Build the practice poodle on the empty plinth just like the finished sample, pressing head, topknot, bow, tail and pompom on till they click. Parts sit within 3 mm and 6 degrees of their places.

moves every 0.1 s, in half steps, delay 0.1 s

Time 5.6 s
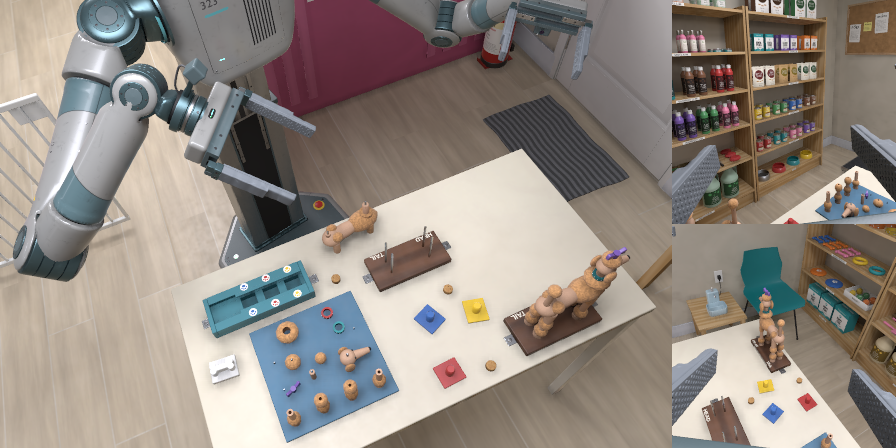C558 R473664381585551485481504402128e361684357 L580672443469507405405487530128e551723547

hold
hold
hold
hold
hold
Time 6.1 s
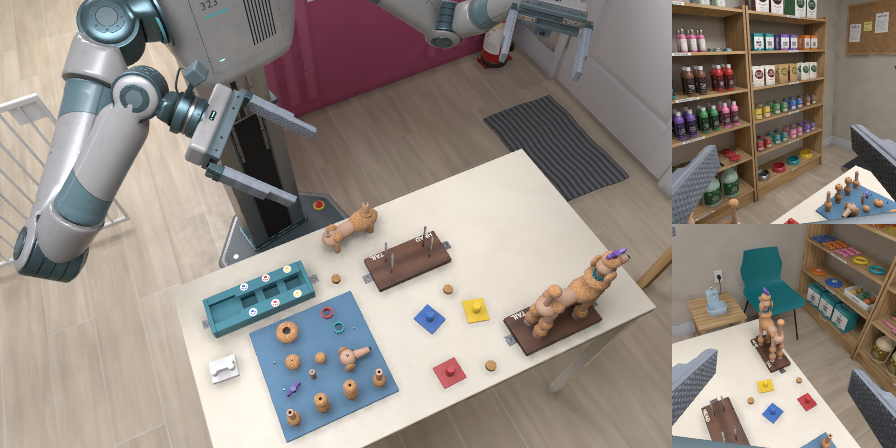C558 R473664381585551485481504402128e361684357 L581672442469507405405487530128e551723547

hold
R498502499500500500495
R499520492
R503544484499502502486
R508576470500504503500
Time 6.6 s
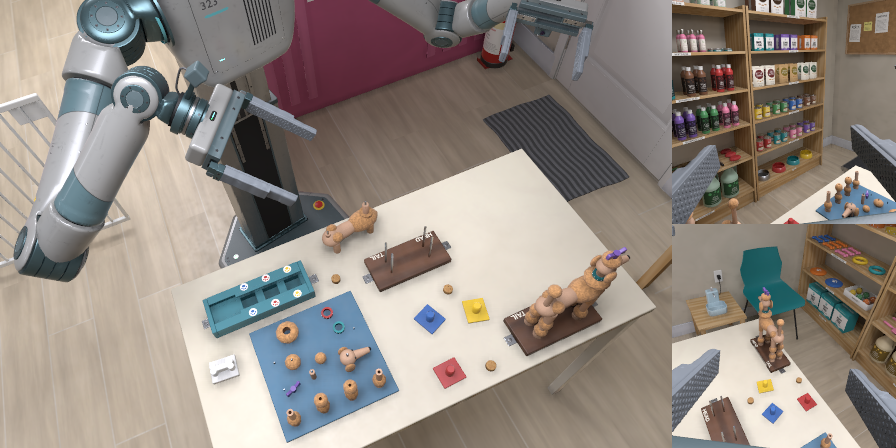C558 R473664381585551485481504402123e360685358 L581672442469507405405487530128e551723547

R511600460500506503491
R514616451500506503500
R513622448499506504490
R512624450499506504500
R512622450499508504491
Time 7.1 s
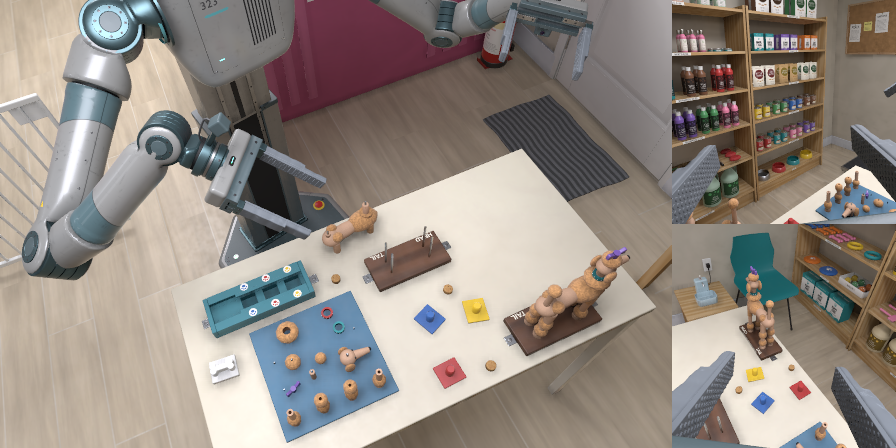C558 R476686372583553483477503403095e353699365 L581672442469507405405487530128e551723547

R514624451499508504500e479554540
R515622449499508504491
R515622449499506504500
R513622448500506503490
R512624450500506503500
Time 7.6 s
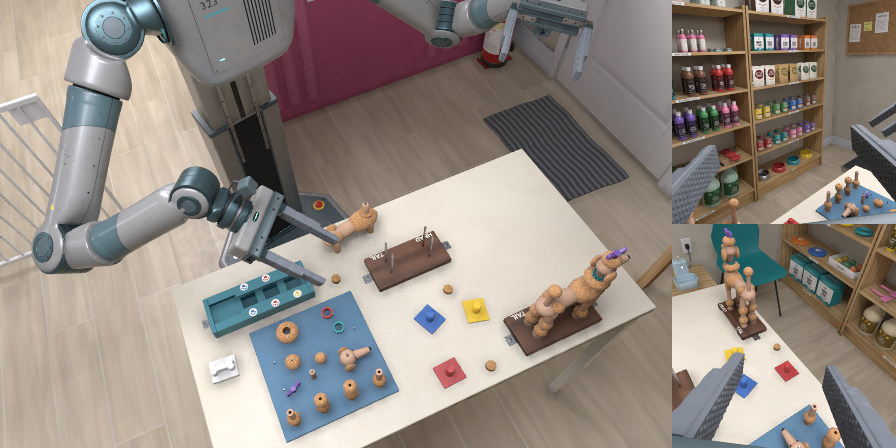C558 R480713360580556479473502404077e349711374 L581672442469507405405487530128e551723547

R514624451499508504491
R514622451499508504500e515538526
R515620449499508504491
R515622449499506504500
R515622449499506504491
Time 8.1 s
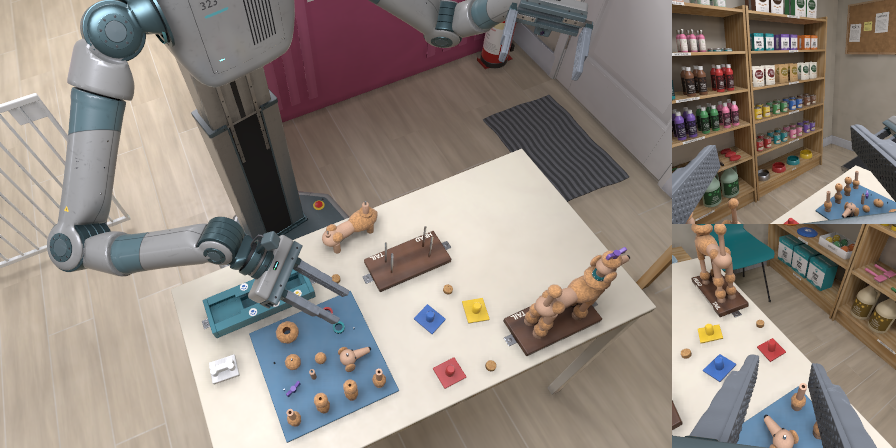C558 R484740349577558475468501405049e350720380 L581672442469507405405487530128e551723547

R514622451499506504500
R515618452500508503497
R520614459500506503500
R523604470e549524514
R520580480e543516508
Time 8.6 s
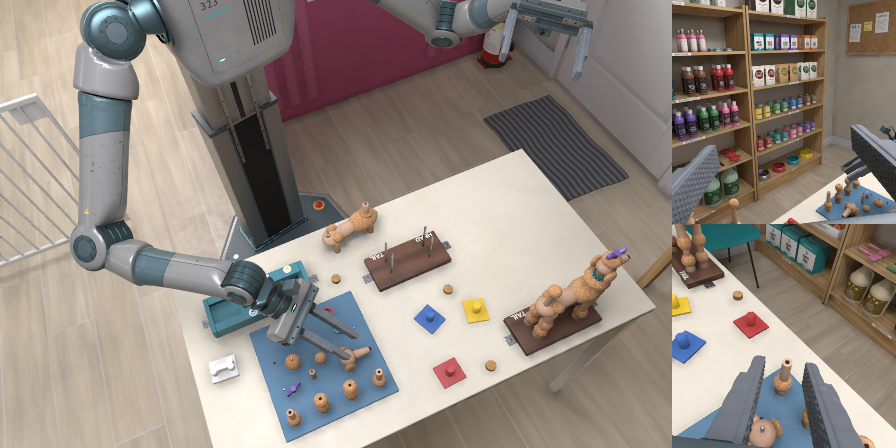C558 R488767338575560472464501407037e357727385 L581672442469507405405487530128e551723547

R515552489e533510505
R508526494e521506503
Re513504501
hold
hold
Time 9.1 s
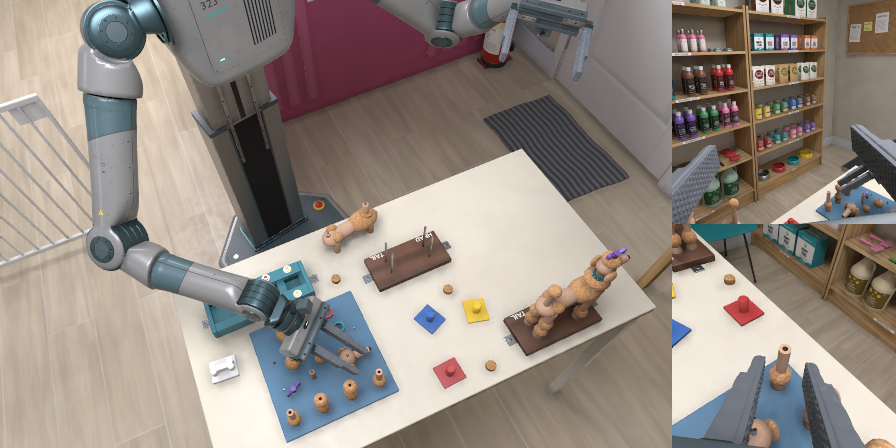C558 R491778335574561471464500407037e363729387 L581672442469507405405487530128e551723547

hold
hold
hold
R496498502
R496496502
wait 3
R508508497
R519516493
